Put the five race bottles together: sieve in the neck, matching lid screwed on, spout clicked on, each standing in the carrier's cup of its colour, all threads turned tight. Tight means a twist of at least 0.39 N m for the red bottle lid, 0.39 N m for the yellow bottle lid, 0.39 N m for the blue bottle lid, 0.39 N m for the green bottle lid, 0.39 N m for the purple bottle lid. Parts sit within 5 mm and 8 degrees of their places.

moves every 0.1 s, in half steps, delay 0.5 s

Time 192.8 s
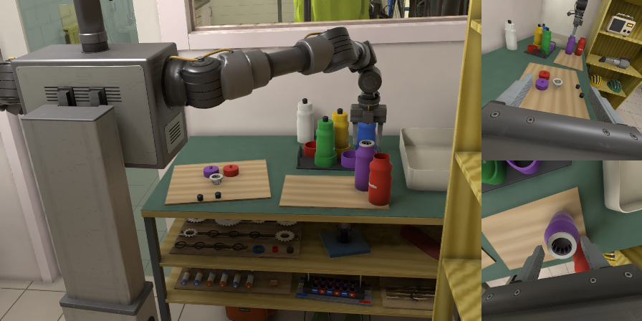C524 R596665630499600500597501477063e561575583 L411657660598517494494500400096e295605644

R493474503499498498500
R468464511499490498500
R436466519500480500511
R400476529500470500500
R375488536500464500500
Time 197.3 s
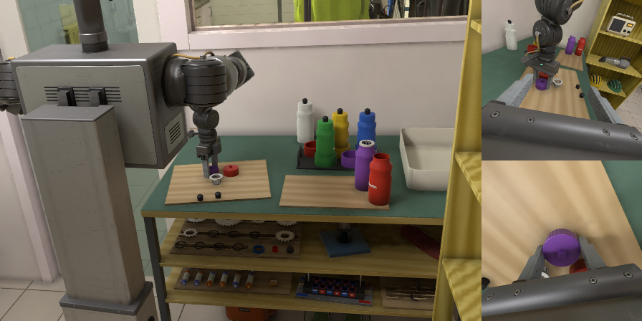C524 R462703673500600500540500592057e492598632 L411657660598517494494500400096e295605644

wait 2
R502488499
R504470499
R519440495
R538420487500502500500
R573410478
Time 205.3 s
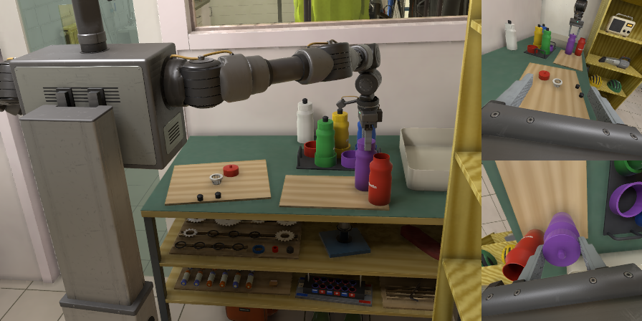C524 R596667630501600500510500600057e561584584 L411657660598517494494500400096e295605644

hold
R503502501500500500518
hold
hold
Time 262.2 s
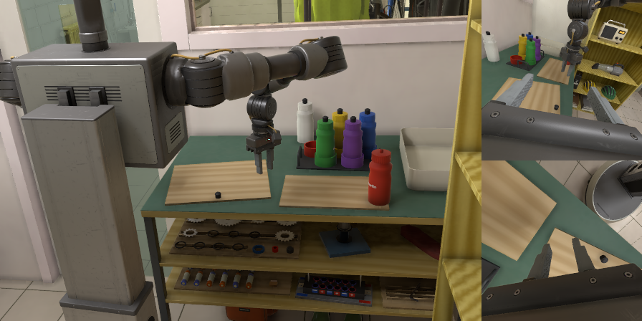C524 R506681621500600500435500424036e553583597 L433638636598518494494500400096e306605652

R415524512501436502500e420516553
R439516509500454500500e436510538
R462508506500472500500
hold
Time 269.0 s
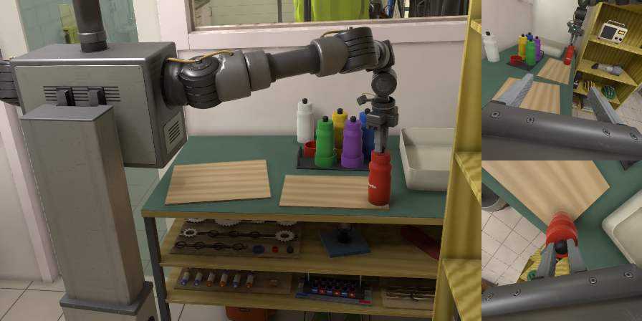C524 R601660606501600501567499574020e569571558 L432638635598517494494500400096e306605652

hold
hold
hold
hold
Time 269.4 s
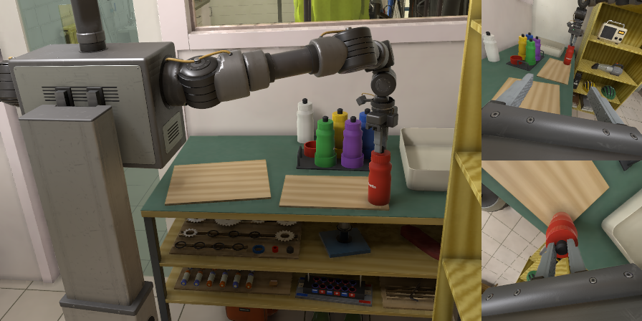C524 R601660606501600501567499574020e569571558 L432638636598517494494500400096e306605652

hold
hold
hold
R500500500
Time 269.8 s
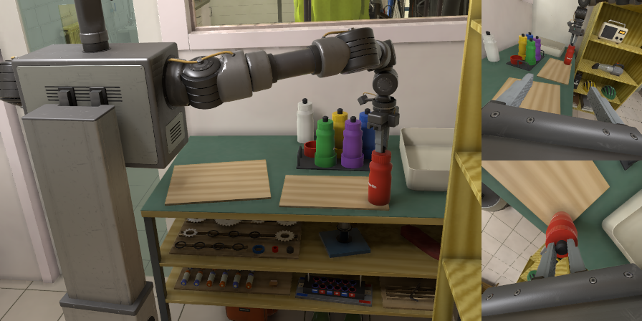C524 R602660606500600500567500574020e569571558 L433638636598518494494500400096e306605652

hold
hold
hold
R502500499500500500517
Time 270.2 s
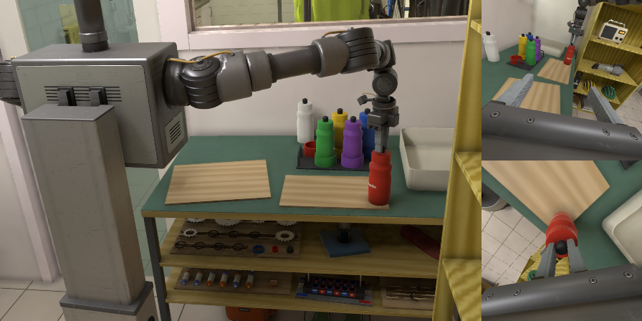C524 R602660606500600500567500574020e569571558 L433638636598518494494500400096e306605652

hold
hold
hold
R498498501
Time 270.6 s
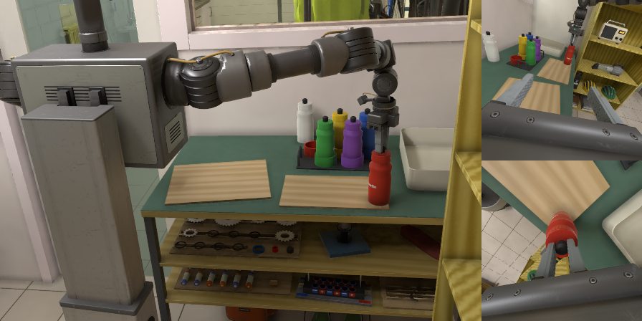C524 R602660606500600500567500574020e569571558 L433638636598518494494500400096e306605652

R498490501
R500480500
R499472498
R499472498
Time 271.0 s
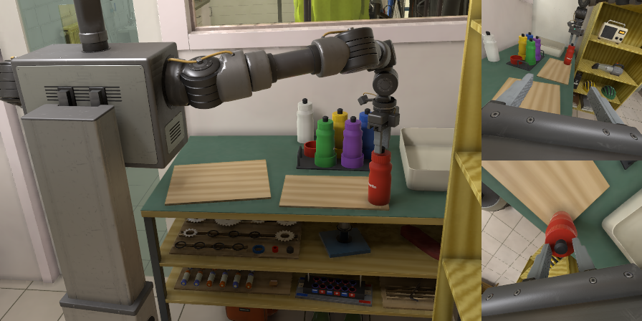C524 R602660606500600500567500574037e569571558 L433638636598518494494500400096e306605652

hold
R500492500
hold
R501500502500500500463
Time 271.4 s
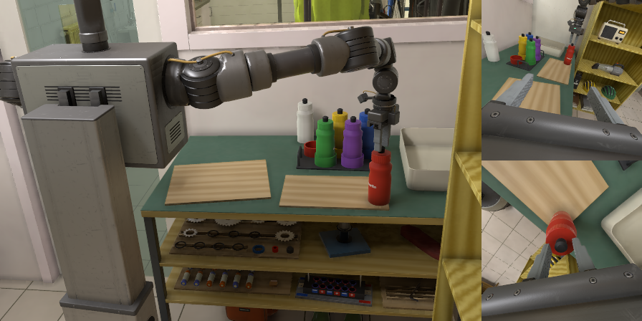C524 R602657606500600500567500574037e569570557 L433638636598518494494500400096e306605652

R500500500
hold
hold
hold
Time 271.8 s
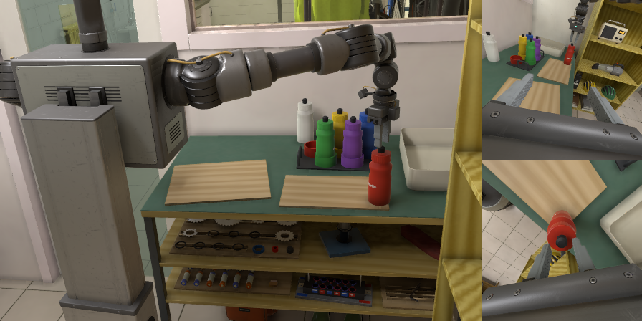C524 R602655606500600500567500574037e569569557 L433638636598518494494500400096e306605652

hold
hold
hold
R500516500
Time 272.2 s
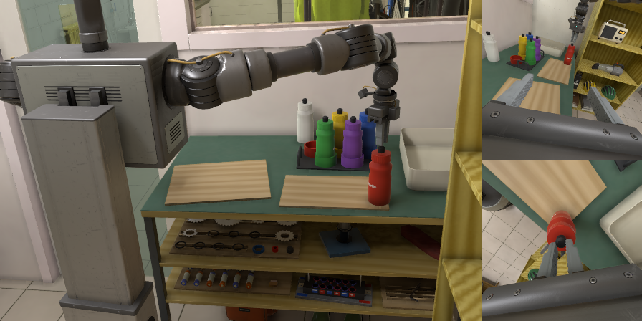C524 R602655606500600500567500574001e569569557 L433638636598518494494500400096e306605652

R498532501
R498544501
R500546500
R502548499
R506548500
R508548499
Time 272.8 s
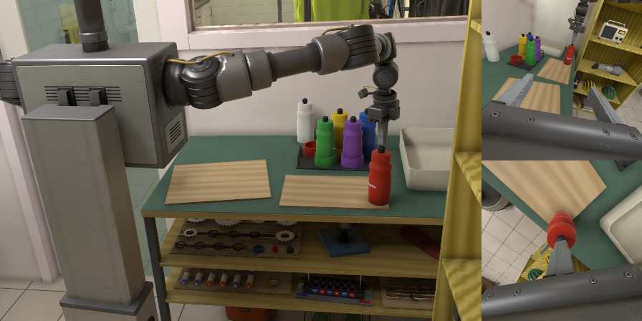C524 R602656606500600500567500574000e569570557 L433638636598518494494500400096e306605652

hold
hold
hold
R507536497496500506500
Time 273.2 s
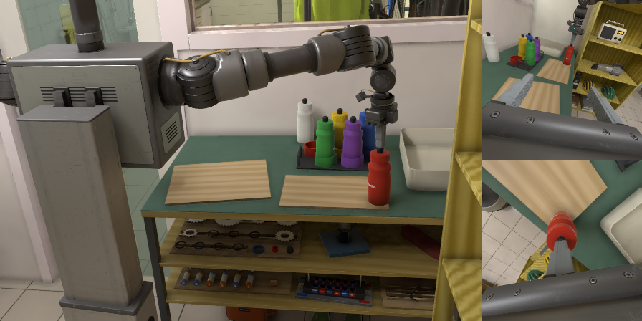C524 R601657606502600501567498574000e569570558 L431637635598517494494500400096e306605652

R509526496
R512514497496500506500
R509506496497500503500
R506504498
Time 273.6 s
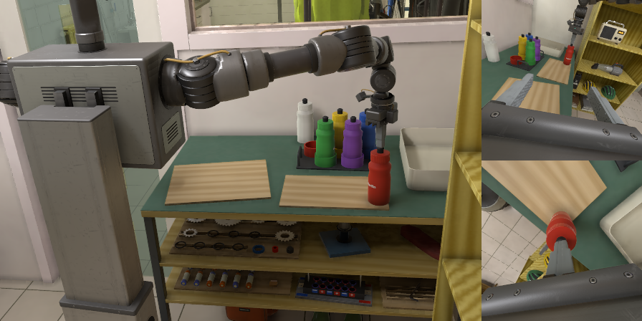C524 R601657606502600501567498574000e569570558 L431638635598517494494500400096e306605652

hold
hold
hold
R502504499
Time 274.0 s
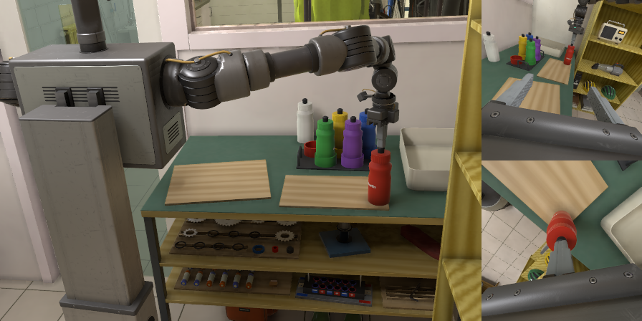C524 R602657606499600499567501574000e569570559 L433638636598517494494500400096e306605652

R502496499
R502484499501500497500
R502468499
R500456500502498499500
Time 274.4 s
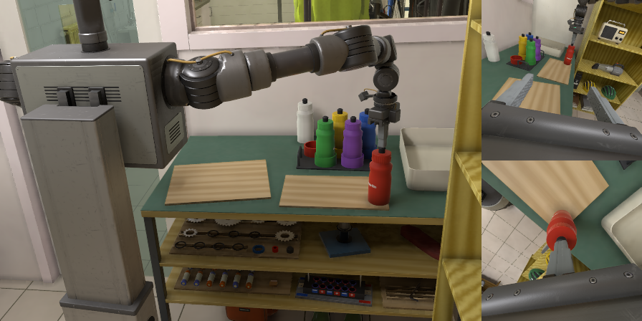C524 R602657606499600499567502574000e569570559 L433638636598517494494500400096e306605652

R497464499502494499540
R496488500500490500540
R497506497500490500540
R499510498498492501540
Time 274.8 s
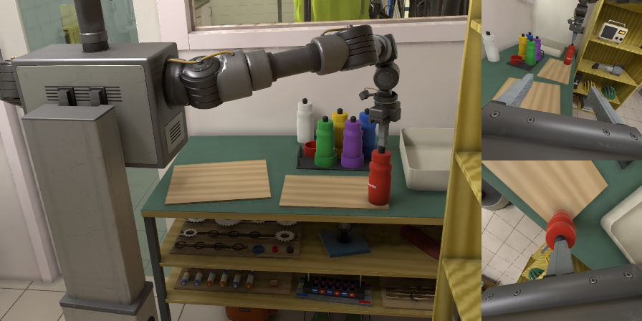C524 R603654605500600499567501574000e569569558 L433638636598518494494500400096e306605652

R500504500500496500540
R500500500500500500533
hold
hold
